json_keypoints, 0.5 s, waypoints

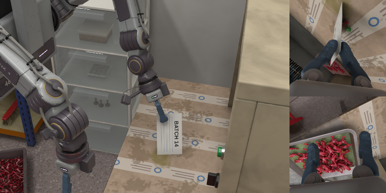R 414 -278 191, 0 0 -100, 0 100 0, 72. L 469 100 100, 51 -20 -83, -43 78 -46, 2. Base. Camera 806 -781 936, -32 71 -63, 91 42 1
{"right": {"points": [414.0, -278.1, 311.0, 413.9, -324.0, 191.0, 414.0, -232.0, 191.0]}, "left": {"points": [407.2, 124.8, 200.2, 464.2, 108.7, 95.3, 473.5, 91.7, 105.2]}, "base": [0.0, 0.0, 0.000]}

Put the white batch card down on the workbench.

{"right": {"points": [414.0, -278.3, 311.1, 413.9, -324.3, 191.1, 414.0, -232.3, 191.0]}, "left": {"points": [401.1, 135.9, 200.4, 458.2, 119.4, 95.7, 466.8, 103.8, 104.8]}, "base": [-0.3, 0.4, 0.000]}
